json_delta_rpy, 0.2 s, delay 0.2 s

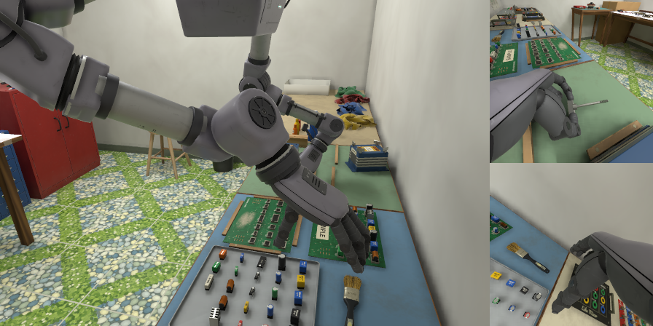R 219 -350 1000, 0 0 -100, 100 0 0, 96, tips 15 -12 123, 26 105 124, 5 106 125, -16 106 122, -40 102 103. L 90 319 794, -55 14 -82, 12 99 9, 14, tips 15 -25 109, 22 -64 109, 5 -45 63, -12 -42 56, -28 -39 51. Base. Camera 224 -766 1316, -25 88 -40, 96 26 -2

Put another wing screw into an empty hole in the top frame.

{"left": {"grip": 0.11, "little": {"little_x": -0.1, "little_y": 1.0, "little_z": 1.4}}}
